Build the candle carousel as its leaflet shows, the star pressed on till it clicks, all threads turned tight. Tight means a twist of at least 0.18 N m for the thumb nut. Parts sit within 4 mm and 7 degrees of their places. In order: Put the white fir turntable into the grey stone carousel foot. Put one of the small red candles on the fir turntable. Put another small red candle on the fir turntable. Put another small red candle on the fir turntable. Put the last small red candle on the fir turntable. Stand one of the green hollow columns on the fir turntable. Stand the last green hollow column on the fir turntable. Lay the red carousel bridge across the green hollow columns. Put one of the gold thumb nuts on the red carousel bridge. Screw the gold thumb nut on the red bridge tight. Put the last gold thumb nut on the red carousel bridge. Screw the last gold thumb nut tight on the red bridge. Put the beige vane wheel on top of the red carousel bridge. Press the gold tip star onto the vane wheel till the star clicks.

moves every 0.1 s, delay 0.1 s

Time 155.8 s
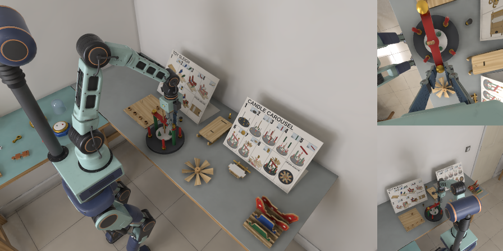C547 R481741484500600500577500564024e422617446

R500500500500554499500
R499500500500556500500
R499500500501556500500
R499500500500554500500
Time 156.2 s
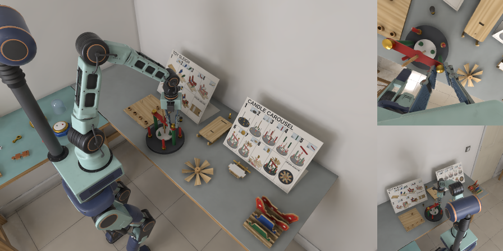C547 R481741484501600500599499486024e420617450

R499500500500556500500
R499500500500555500500
R498500500500554499500
R498500500500555500500
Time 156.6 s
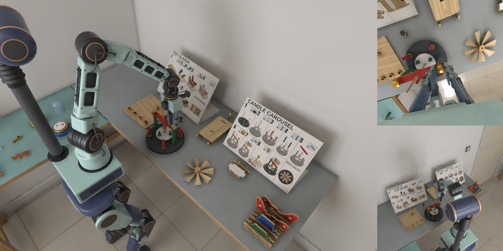C547 R481741484501600500556500417024e418618452

R498500500501555500500e493503511
R498500500501555500500
R498500501500556500500
R498500501500556500500
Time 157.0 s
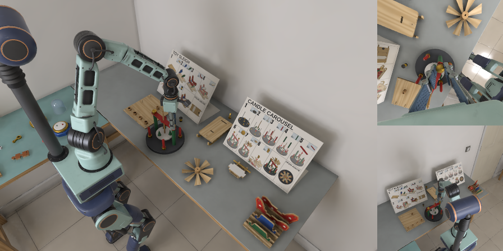C547 R481741483501600500476500403024e415619456

R498500501500555500500
R498500501501554500500
R499500501501556500500
R499500501500555499500
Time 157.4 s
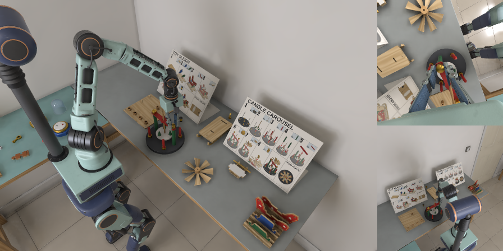C547 R481741483500600500412500452024e413620461

R499500502500555499500e488508519
R499500501501554499500
R499500501501555499500
R499500502500556500500
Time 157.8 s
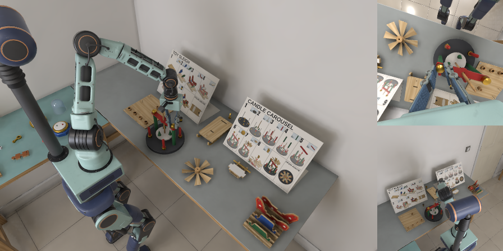C547 R481741483501600500405501533024e408623469

R499499502500556500500
R500499501500553499500
R500499501500537499500
R500499501500514500500
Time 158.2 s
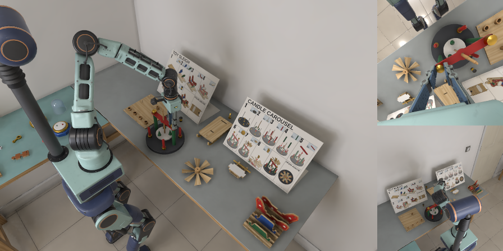C547 R481742483501600500457500590024e404629478

R500499501500502500500
hold
R500499501500500500512
hold
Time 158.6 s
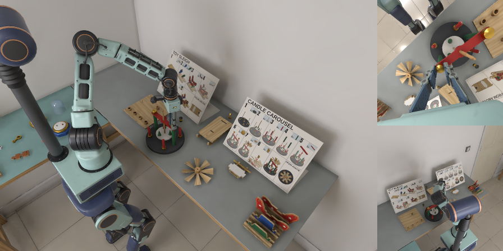C547 R481742483501600500463500593024e403630480

hold
hold
R500500500500498500500
R500501500500482500500
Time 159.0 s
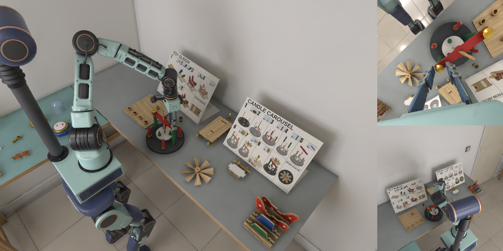C547 R481741484501600500463500593036e403630480

R500501499500462500500
R500500499500452500500
R500500500499448500500
R500500500499448500500
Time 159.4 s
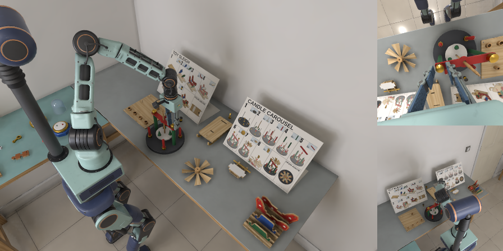C547 R481741484501600500418501558036e406626474

R500500500500449501500
R500500500500448501500e509493485
R501500500500450500500
R500500500500449500500
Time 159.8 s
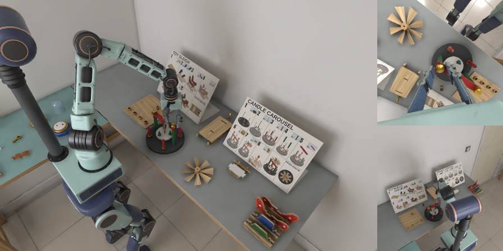C547 R481741484501600500401501484036e410622466

R500500499500448500500
R500500500499449500500
R499500501499449501500
R500500500500449501500
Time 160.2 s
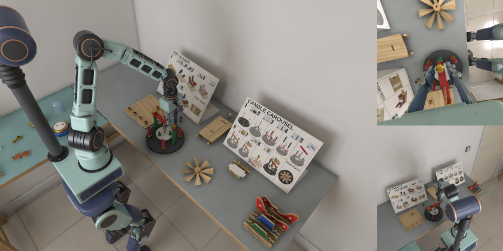C547 R481741484501600500442500419036e414619459

R500500500500449500500
R500500500500450500500
R500500500500450501500
R500500500500449501500
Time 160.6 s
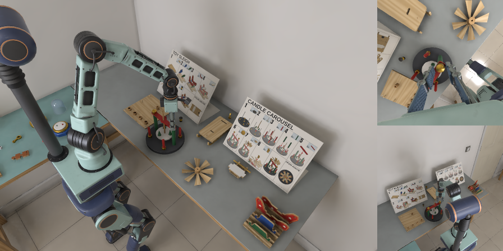C547 R481742484501600500515500401036e417618455

R500500500499449500500
R500500500499449500500e502499496
R500500500500449500500
R500500500500449501500
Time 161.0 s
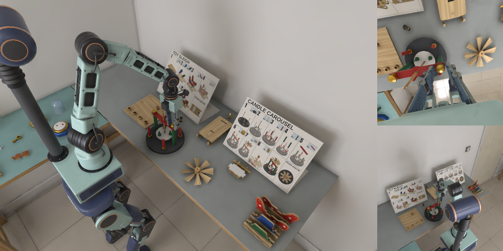C547 R481741484501600500580499441036e419618452

R500500500500449501500
R500500500500448500500
R500500500500449500500
R500500500499449500500
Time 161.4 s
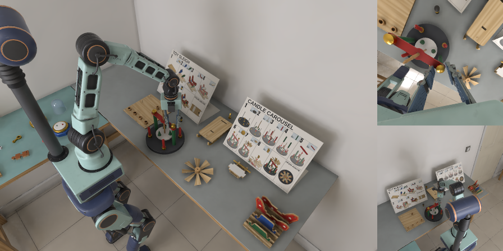C547 R481741484501600500599499514036e420617449

R500500500499450500481
R500500500500466500500
hold
hold
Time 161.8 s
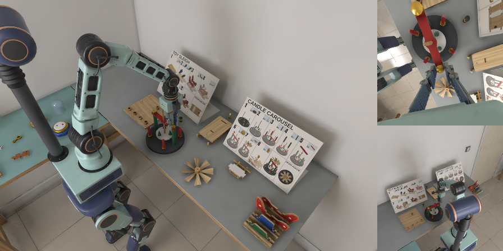C547 R481741484501600500574499567025e422617447

R500500500500503500500
R500500500500520500500
R500500500500540500500
R499500500500550500500e495500508
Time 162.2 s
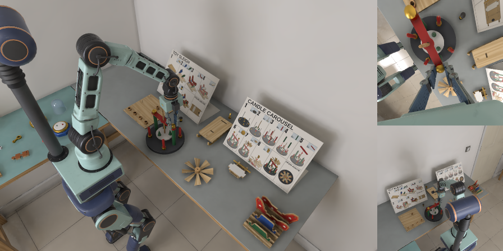C547 R481741484501600500587499550025e422617447

R499500500501553500500
R499500500501553499500
R499500500500554499500
R499500500500553500500
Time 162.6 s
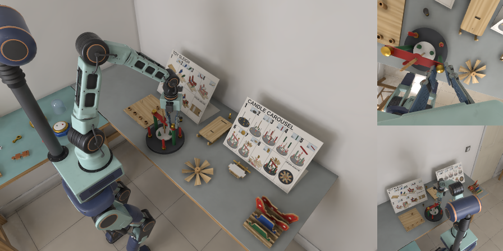C547 R481741484501600500596499473025e420617450

R499500500500554500500
R499500500500553500500
R499500500500553499500
R498500500500553499500e492502509
